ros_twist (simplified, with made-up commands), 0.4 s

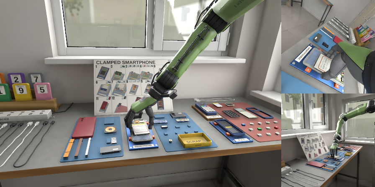R 280 -483 31, 1 0 -100, 100 1 1, 63, tips 15 6 124, 23 83 125, 6 85 125, -10 40 66. Base. Camera 383 94 375, -16 -93 -32, -99 17 2

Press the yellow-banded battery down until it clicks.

twist: {linear: {x: 0.003, y: -0.002, z: 0.065}, angular: {x: 0.01, y: 0.01, z: 0.00}}
gripper: {position: 0.068}
thumb: {thumb_x: 0.000, thumb_y: 0.000, thumb_z: 0.000}
index: {index_x: 0.000, index_y: -0.029, index_z: 0.005}
middle: {middle_x: 0.000, middle_y: -0.018, middle_z: 0.000}
ring: {ring_x: 0.000, ring_y: 0.000, ring_z: 0.000}
cmd_vel: {linear: {x: 0.001, y: 0.000}, angular: {z: 0.005}}
